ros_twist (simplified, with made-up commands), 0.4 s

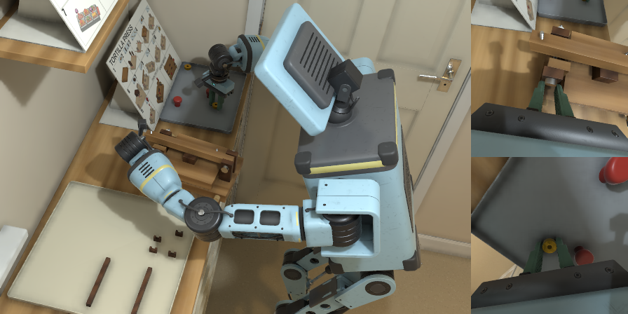R 476 -423 20, 0 -1 -100, 87 -50 1, 26. L 612 -42 74, -9 -61 -79, -99 15 0, 20. Base. Camera 266 1184 1380, 5 -71 -71, -98 -17 10

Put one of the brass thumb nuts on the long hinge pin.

right_twist: {linear: {x: 0.002, y: 0.002, z: 0.044}, angular: {x: 0.02, y: 0.00, z: 0.00}}
right_gripper: {position: 0.000}
left_twist: {linear: {x: 0.000, y: 0.000, z: 0.000}, angular: {x: 0.00, y: 0.00, z: 0.00}}
left_gripper: {position: 0.000}
cmd_vel: {linear: {x: 0.000, y: 0.000}, angular: {z: 0.000}}
